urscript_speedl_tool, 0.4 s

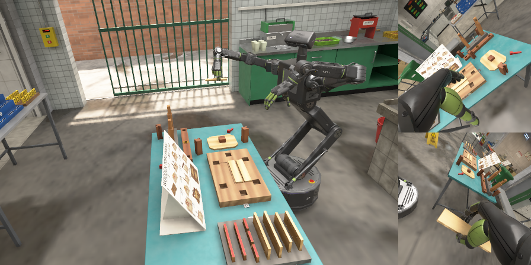R 123 707 2130, 0 100 0, -14 0 -99, 31, tips 16 23 124, 24 68 126, 7 69 125, -10 43 56, -22 42 51. L 377 588 1280, 0 100 -1, 100 0 3, 96, tips 15 12 123, 21 -106 124, 4 -106 125, -13 -107 122, -28 -104 102. Base. Camera 903, -3 49 87, 100 6 0

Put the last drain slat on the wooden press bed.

speedl(in_tool([0.000, 0.002, 0.000, 0.01, 0.00, 0.00]), a=5) # right
rq_move(212) # right
set_thumb([0.000, 0.000, 0.000]) # right
set_index([0.000, 0.000, 0.000]) # right
set_middle([0.000, 0.000, 0.000]) # right
set_ring([0.000, 0.000, 0.000]) # right
set_little([0.000, 0.000, 0.000]) # right
speedl(in_tool([-0.002, -0.001, 0.001, 0.00, 0.00, 0.00]), a=5) # left
rq_move(0) # left
set_thumb([0.000, 0.000, 0.000]) # left
set_index([0.000, 0.000, 0.000]) # left
set_middle([0.000, 0.000, 0.000]) # left
set_ring([0.000, 0.000, 0.000]) # left
set_little([0.000, 0.000, 0.000]) # left
set_base([0.122, 0.160, 0.001])
